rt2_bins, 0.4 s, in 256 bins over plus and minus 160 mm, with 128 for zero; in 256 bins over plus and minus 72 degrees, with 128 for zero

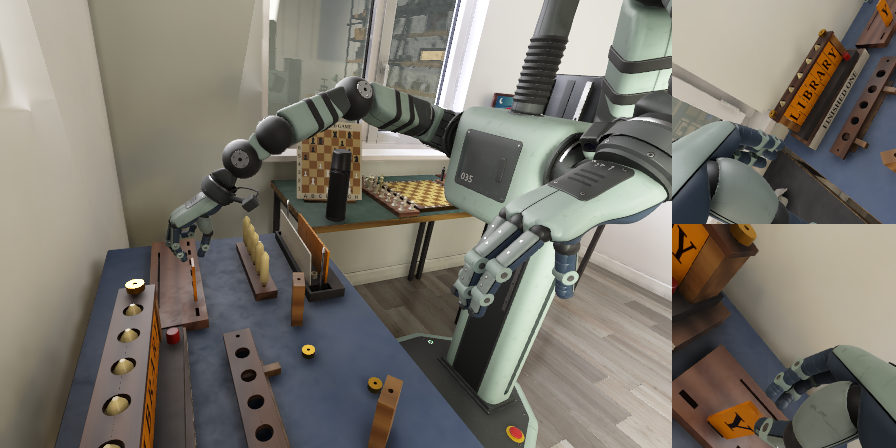R 712 -102 124, 0 -1 -100, 100 0 0, 16, tips 12 25 104, 20 54 106, 5 54 106, -8 34 55. L 474 356 310, 1 0 -100, -97 26 -1, 81, tips 13 10 103, 18 -89 104, 3 -89 105, -11 -90 102. Base. Camera 729 503 463, -42 -81 -41, -90 42 10

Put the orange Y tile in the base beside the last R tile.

0 128 128 121 128 128 128 203 128 128 128 128 128 128 128 128 128 128 128 128 128 128 128 128 128 128 0 128 128 128 128 128 128 128 128 128 128 128 128 128 128 128
